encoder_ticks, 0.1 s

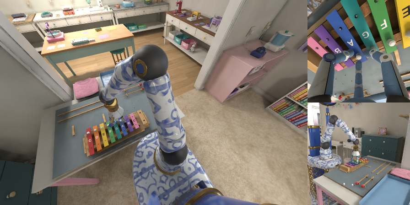R joints 5 26 36 121 -24 40 17, 406 169 73, 0 0 -100, 87 50 0, 29, tips 0 -23 147, 19 11 146, -20 11 146. Torso joints 464. Base. Camera 6 117 720, 53 -27 -80, -46 -89 0
2099,2349,2457,3423,1773,2499,2247,29,0,-23,147,19,11,146,-20,11,146,464,0,0,2048

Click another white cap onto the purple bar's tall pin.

2112,2337,2466,3420,1786,2513,2232,30,0,-23,147,20,12,147,-20,12,147,464,0,0,2048
